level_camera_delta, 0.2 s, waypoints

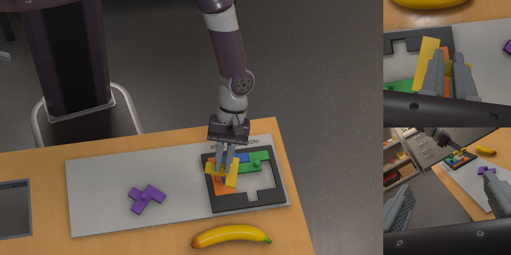R -372 1152 763, 97 14 -17, -20 18 -96, 94. L 150 1309 631, -8 80 -59, -99 0 13, 14. Camera 1414, 5 87 49, 100 -6 0

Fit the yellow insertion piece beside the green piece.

R500500500500500500500 L547501507501481500487
